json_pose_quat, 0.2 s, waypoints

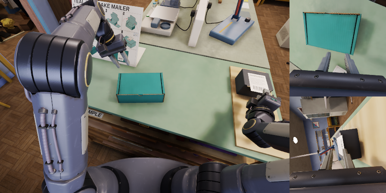R 381 -480 116, 79 -58 -21, -16 13 -98, 25. L 529 97 152, 1 -34 -94, -1 94 -34, 36. Base. Head 0 54. Camera 45 -1 577, 58 0 -81, 0 -100 0
{"right": {"position": [0.381, -0.480, 0.116], "rotation": [0.289, -0.348, 0.695, -0.559], "gripper": 0.025}, "left": {"position": [0.529, 0.097, 0.152], "rotation": [0.004, -0.008, 0.985, -0.173], "gripper": 0.036}, "base": [0.000, 0.000, 0.000], "head": [0.000, 0.950]}

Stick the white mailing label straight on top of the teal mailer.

{"right": {"position": [0.388, -0.482, 0.098], "rotation": [0.294, -0.345, 0.684, -0.572]}, "base": [0.000, 0.000, 0.001]}
